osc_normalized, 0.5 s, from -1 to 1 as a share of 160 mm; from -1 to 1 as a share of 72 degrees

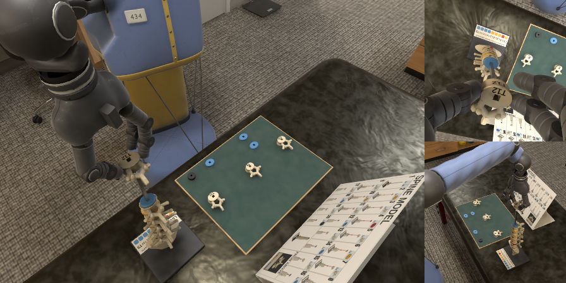R 770 -218 1135, -2 9 -100, -56 83 8, 34, tips 0 -27 177, 15 31 178, -15 28 180. Base. Camera 1097 -185 1551, -56 23 -79, 41 91 -3

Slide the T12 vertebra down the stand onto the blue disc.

[0.007, 0.008, -0.097, 0.000, 0.000, 0.000, 0.75, 0.000, 0.000, 0.000, 0.000, 0.000, 0.000, 0.000, 0.000, 0.000, 0.000, 0.000, 0.000]
